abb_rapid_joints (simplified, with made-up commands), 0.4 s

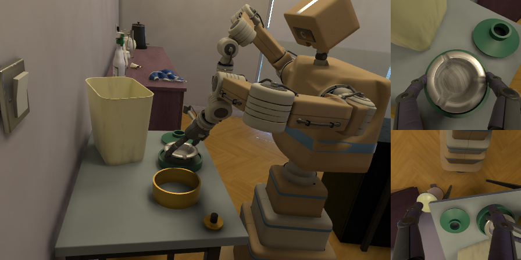R joints 135 2 -104 99 -70 38 99, 341 -60 141, 0 0 -100, 0 100 0, 126, tips 0 -74 146, 0 74 147. L joints 103 34 -96 114 -60 -15 -142, 469 116 53, 42 -36 -83, -65 -76 0, 110, tips 0 65 146, 0 -62 147. Torso joints 376. Base. Camera 459 1015 503, -3 -92 -38, -99 -1 10
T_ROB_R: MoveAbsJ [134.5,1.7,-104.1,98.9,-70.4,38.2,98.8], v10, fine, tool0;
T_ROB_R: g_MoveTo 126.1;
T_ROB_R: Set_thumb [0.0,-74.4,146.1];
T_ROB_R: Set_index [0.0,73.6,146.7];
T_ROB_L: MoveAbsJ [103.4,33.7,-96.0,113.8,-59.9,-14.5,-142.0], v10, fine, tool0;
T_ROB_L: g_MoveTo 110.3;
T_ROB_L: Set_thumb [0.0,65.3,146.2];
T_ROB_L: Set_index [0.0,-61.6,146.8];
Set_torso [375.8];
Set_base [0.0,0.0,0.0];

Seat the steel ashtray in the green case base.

T_ROB_L: MoveAbsJ [102.1,33.6,-96.5,113.6,-59.1,-15.7,-142.7], v30, fine, tool0;
T_ROB_L: g_MoveTo 95.7;
T_ROB_L: Set_thumb [0.0,55.3,148.5];
T_ROB_L: Set_index [0.0,-46.7,148.7];
